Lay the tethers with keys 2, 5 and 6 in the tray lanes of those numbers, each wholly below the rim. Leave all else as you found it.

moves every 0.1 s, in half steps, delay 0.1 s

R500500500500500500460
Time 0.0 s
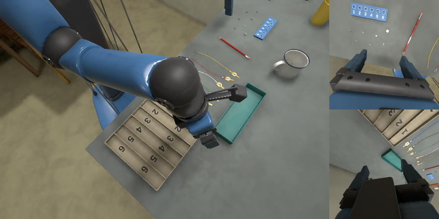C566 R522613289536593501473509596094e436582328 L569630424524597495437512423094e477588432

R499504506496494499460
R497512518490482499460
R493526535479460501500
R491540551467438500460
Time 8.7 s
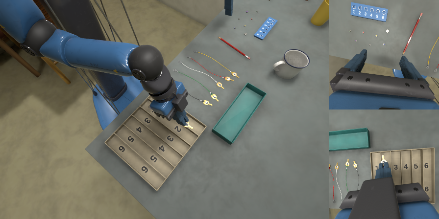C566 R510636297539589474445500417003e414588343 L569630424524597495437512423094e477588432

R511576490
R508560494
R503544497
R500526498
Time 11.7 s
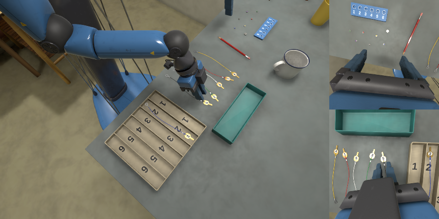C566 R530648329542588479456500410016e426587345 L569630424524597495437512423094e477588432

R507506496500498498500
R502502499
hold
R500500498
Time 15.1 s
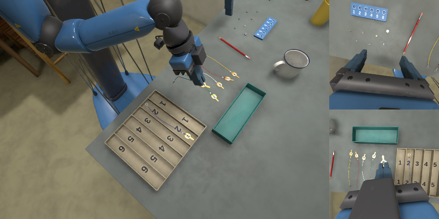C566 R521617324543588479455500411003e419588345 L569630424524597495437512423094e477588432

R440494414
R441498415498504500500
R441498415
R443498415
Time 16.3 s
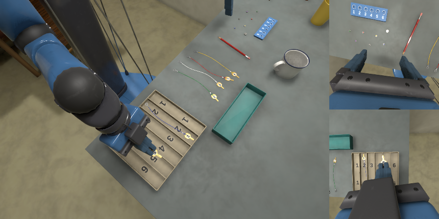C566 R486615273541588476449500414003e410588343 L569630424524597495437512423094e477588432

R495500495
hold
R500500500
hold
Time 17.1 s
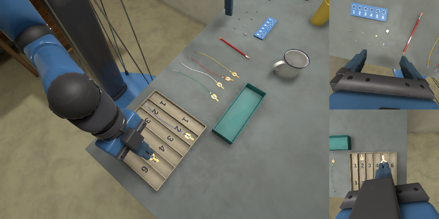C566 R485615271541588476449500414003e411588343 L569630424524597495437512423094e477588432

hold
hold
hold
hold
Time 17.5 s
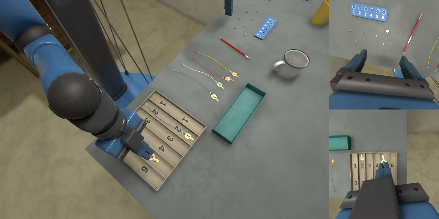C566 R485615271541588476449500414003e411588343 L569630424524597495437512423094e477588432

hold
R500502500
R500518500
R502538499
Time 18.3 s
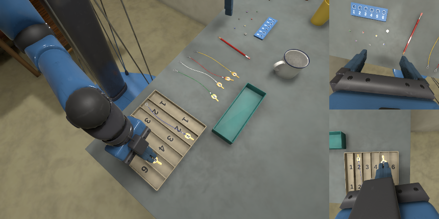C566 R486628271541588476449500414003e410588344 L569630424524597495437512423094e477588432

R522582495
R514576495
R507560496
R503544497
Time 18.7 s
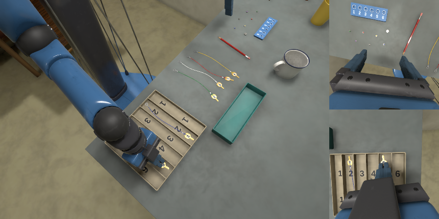C566 R491647270541588476449500414003e412588342 L569630424524597495437512423094e477588432

R502524499
R500510498
R500504500
R500500500
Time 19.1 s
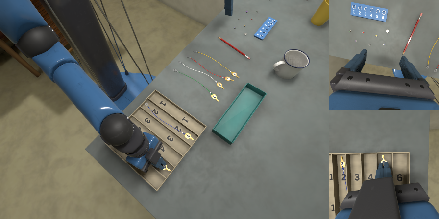C566 R491654269541588476449500414003e413588341 L569630424524597495437512423094e477588432

hold
hold
R500500500500498500510
R500500500500498500506
hold
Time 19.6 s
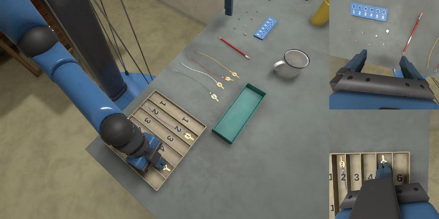C566 R491654269541588476449500414003e413588341 L569630424524597495437512423094e477588432

hold
hold
hold
hold
R500480500
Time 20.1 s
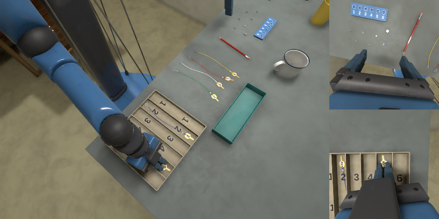C566 R491654269541588476450500414009e413588341 L569630424524597495437512423094e477588432

R503458505
R513444522500502500500
R523444545500504502507
R536464567500506502500
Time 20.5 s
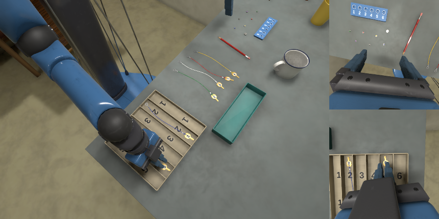C566 R493646271541588476449500414009e412588342 L569630424524597496437512423094e477588432

R547488582500508500500
R550500587500510500500
R550500587500510500500
R548500587500508498500
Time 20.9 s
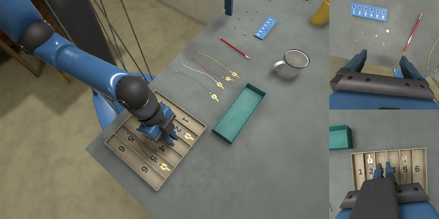C566 R502641289538588473443499418016e411588345 L569630424524597496437512423094e477588432

R547500589500508498500
R549500589502510499500
R550500587502510500500
R550500587500510500500
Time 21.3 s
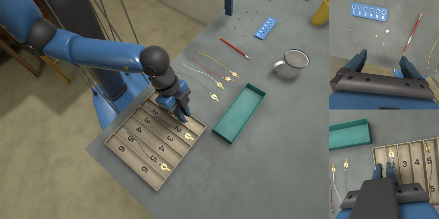C566 R514641311536588470437499423016e416588345 L569630424524597496437512423094e477588432

R549500589500510498500
R547500589500508498500
R548500587500508500500
R550500587500510500500
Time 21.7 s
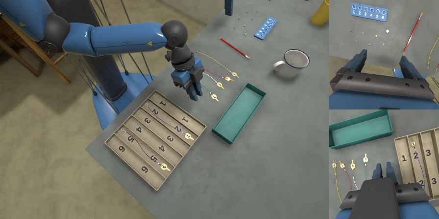C566 R524641328535588467432499427016e424587346 L569630424524597496437512423094e477588432

R550500587500510498500
R553506584500508498500
R556512572502508500500
R555522537500510500500
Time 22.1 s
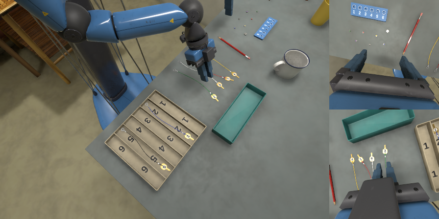C566 R537643349532587463426499433016e443581354 L569630424524597496437512423094e477588432

R547532504500508498500
R532528490500506498500
R516518486
R507510489 L498498500
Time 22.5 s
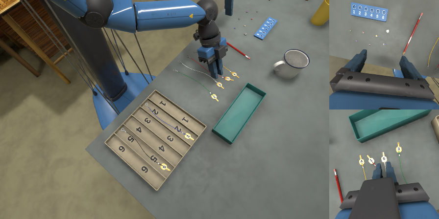C566 R546648351531587461422499438016e454575356 L569630424524597496437512423094e477588432

R501504494
hold
hold
hold
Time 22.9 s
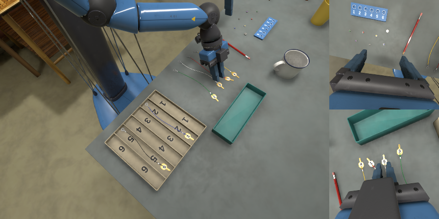C566 R547649349531587461422500438016e454575356 L569629424524597495437512423094e477588432

R501510496502502500500
R502518492
R503522495
R503522497
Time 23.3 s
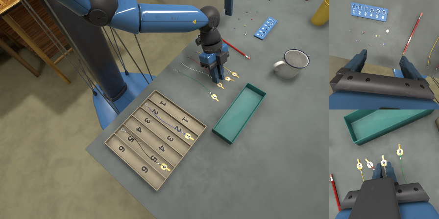C566 R547653348530587461421500438016e456574356 L569630424524597496437512423094e477588432

R500514498
R500506500
hold
hold
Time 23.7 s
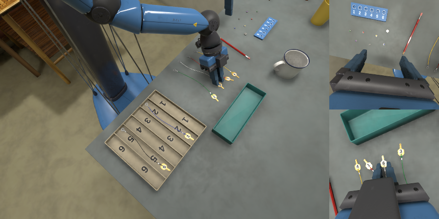C566 R547655348530587461421500438016e457573356 L569629424524597495437512423094e477588432

hold
R500502500500500500484
hold
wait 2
R500504500
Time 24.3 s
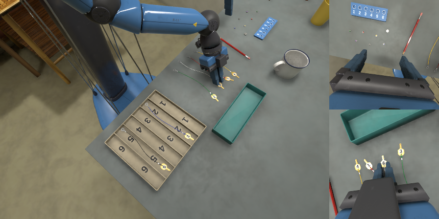C566 R547655348530587461421500438004e457573356 L569629424524597495437512423094e477588432

hold
hold
hold
R497484503
R494460507
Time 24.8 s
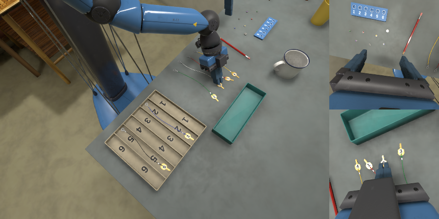C566 R547654348530587461421500438003e457573356 L569630424524597495437512423094e477588432

R493430511
R491408512
R487400511
R485400511
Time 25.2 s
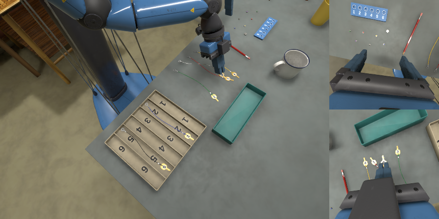C566 R546638351531587462422501438003e451577356 L569630424524597495437512423094e477588432

R478404496
R467416477498498501500
R455442449
R444470428
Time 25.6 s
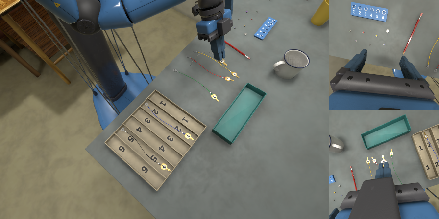C566 R540618348531587462422500437003e445580354 L569630424524597495437512423094e477588432

R439488416500500500500
R440496414
R440500414
R441500417498498501500
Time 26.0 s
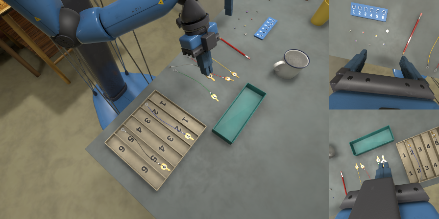C566 R526616330531587462423501437003e433585348 L569629424524597495437512423094e477588432

R441498417
R441498417
R441500417500500500500
R441500417
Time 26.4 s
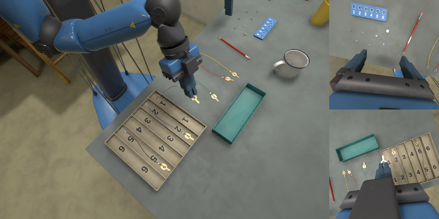C566 R511616309531587463423500436003e418588344 L569630424524597495437512423094e477588432

R441498417498498500500
R441498417
R441498417
R441498417
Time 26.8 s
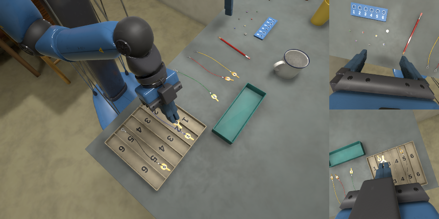C566 R500615293532587463424500435003e411588345 L569630424524597495437512423094e477588432

R441500417500500500500
R444498421
R452498432500498502500
R461498444
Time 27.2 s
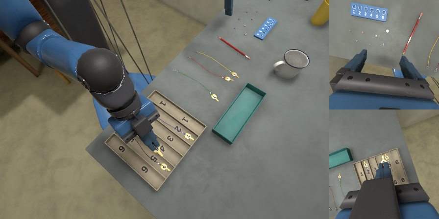C566 R487615275533587463425501434003e409588345 L569630424524597495437512423094e477588432

R473500462
R484500475
R491498487
R495498495
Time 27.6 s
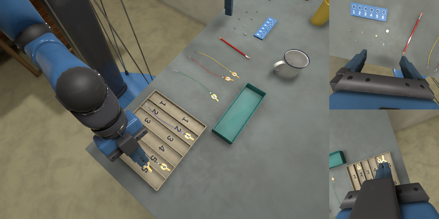C566 R481615267532587463425500434003e410588344 L569630424524597495437512423094e477588432

hold
hold
hold
hold
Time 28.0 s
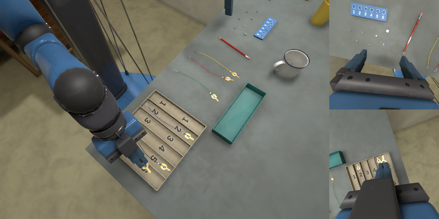C566 R481615267532587463425500434003e410588344 L569630424524597495437512423094e477588432

hold
hold
hold
hold
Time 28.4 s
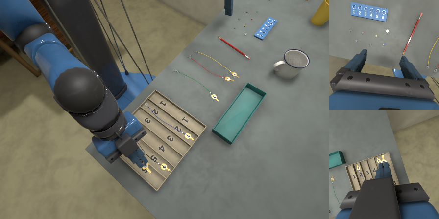C566 R481615267532587463425500434003e410588344 L569630424524597495437512423094e477588432

hold
hold
hold
hold
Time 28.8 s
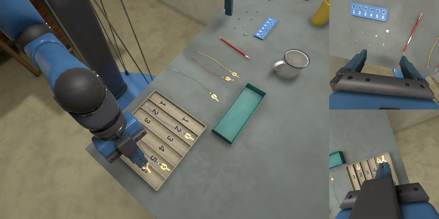C566 R481615267532587463425500434003e410588344 L569630424524597495437512423094e477588432

hold
hold
R500518500
R500540498
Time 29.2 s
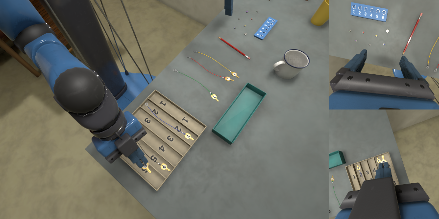C566 R481615267532587463425500434003e410588344 L569630424524597495437512423094e477588432

R503564495
R505580489
R505586481499500498500
R508584475
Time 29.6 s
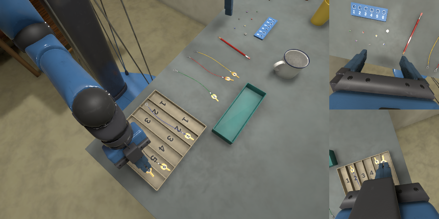C566 R482631265532587463425500434003e409588345 L569630424524597495437512423094e477588432

R509580480
R510576486
R506562493
R503544497
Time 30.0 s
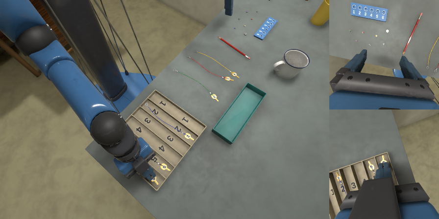C566 R484650261533587463425500434003e412588342 L569630424524597496437512423094e477588432

R502524500
R500510500
R500504500
hold
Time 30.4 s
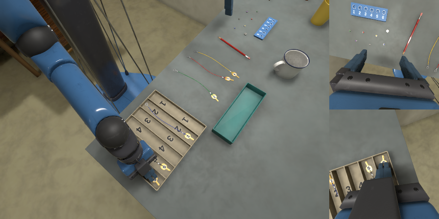C566 R484654261533587463425500434003e412588341 L569630424524597495437512423094e477588432

hold
R500500500500500502510
R500500500500500502506
hold
hold
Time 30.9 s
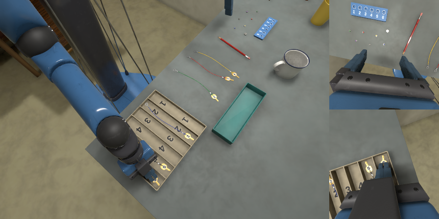C566 R484654261532587463425499434003e413588341 L569630424524597495437512423094e477588432

hold
hold
hold
hold
R500482500
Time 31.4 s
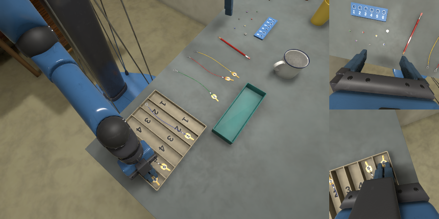C566 R484654261532587463425499434009e413588341 L569630424524597495437512423094e477588432

R498460501
R489438512
R477424527500500498540
R461430546500500498540
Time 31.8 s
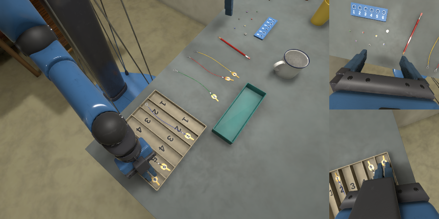C566 R483643262532587463425500434009e409588345 L569630424524597496437512423094e477588432

R448444557500500500540
R448456557500500500539
R457466547
R474480530
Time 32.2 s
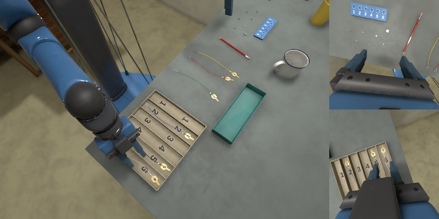C566 R472631274533587463425500434047e399587356 L569629424524597495437512423094e477588432

R488490515
R495496505
hold
hold
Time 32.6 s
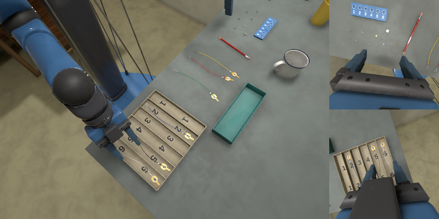C566 R469629277533587463425500434050e397587358 L569630424524597495437512423094e477588432

hold
hold
hold
hold
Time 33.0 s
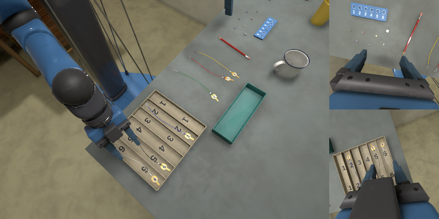C566 R469629277533587463425500434050e397587358 L569630424524597495437512423094e477588432

hold
hold
hold
hold
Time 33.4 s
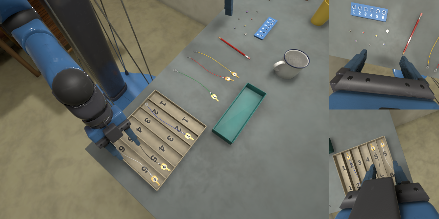C566 R469629277533587463425500434050e397587358 L569630424524597495437512423094e477588432

hold
hold
hold
hold
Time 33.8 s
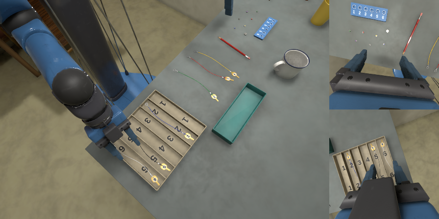C566 R469629277533587463425500434050e397587358 L569630424524597495437512423094e477588432

done
